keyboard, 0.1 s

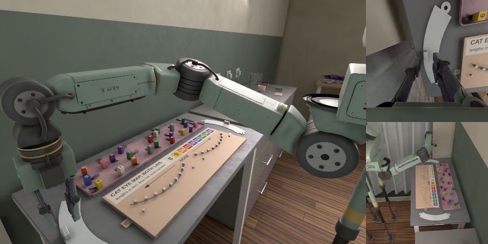R -250 336 307, 1 100 0, 71 -1 70, 27. Base. Camera 391, 0 38 92, 100 -1 0

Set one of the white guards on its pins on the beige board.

> f2
